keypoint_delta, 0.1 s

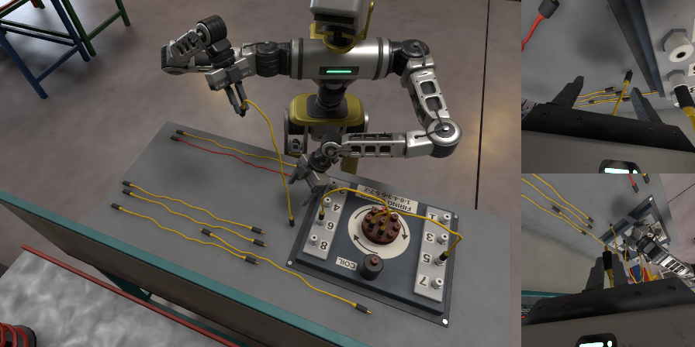R -88 635 698, 28 87 -41, 81 0 58, 15. L 72 925 603, -45 88 -18, 37 0 -93, 84. Base. Camera 1033, -4 80 59, 100 5 0

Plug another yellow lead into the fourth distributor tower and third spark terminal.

R489500505512500508488500491 L500500500
